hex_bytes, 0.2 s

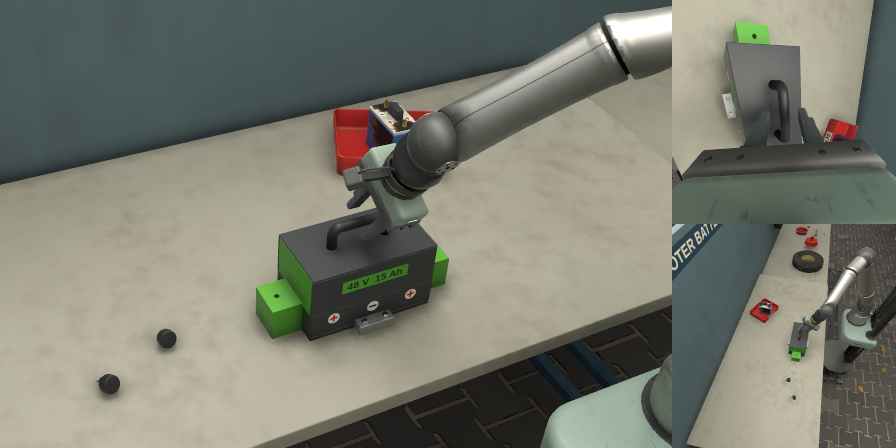R 97 908 1146, -35 86 37, -42 -50 76, 40. Camera 1918, 4 63 78, 100 -6 0

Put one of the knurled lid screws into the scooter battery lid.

9327D979D80381A6A4A27
